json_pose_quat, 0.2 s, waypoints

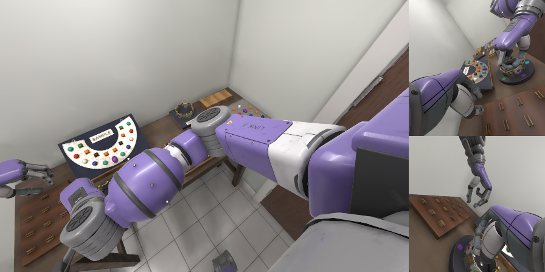R 436 148 49, 33 4 -94, 88 35 33, 0, tips 18 36 106, 19 53 108, 6 44 65, -10 42 58. L 538 245 74, 7 -19 -98, -31 93 -20, 16, tips 15 -31 124, 24 -61 125, 6 -62 125, -10 -40 66. Base. Head -34 52. Camera 149 -42 507, 51 -34 -79, -56 -83 0
{"right": {"position": [0.436, 0.148, 0.049], "rotation": [0.128, 0.558, 0.812, 0.114], "gripper": 0.000, "thumb": [0.018, 0.036, 0.106], "index": [0.019, 0.053, 0.108], "middle": [0.006, 0.044, 0.065], "ring": [-0.010, 0.042, 0.058]}, "left": {"position": [0.538, 0.245, 0.074], "rotation": [0.017, -0.162, 0.982, -0.098], "gripper": 0.016, "thumb": [0.015, -0.031, 0.124], "index": [0.024, -0.061, 0.125], "middle": [0.006, -0.062, 0.125], "ring": [-0.010, -0.040, 0.066]}, "base": [0.000, 0.000, 0.000], "head": [-0.590, 0.903]}

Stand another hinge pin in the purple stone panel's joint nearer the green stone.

{"right": {"gripper": 0.001, "thumb": [0.018, 0.034, 0.106], "index": [0.019, 0.055, 0.108]}, "left": {"index": [0.024, -0.062, 0.126]}}
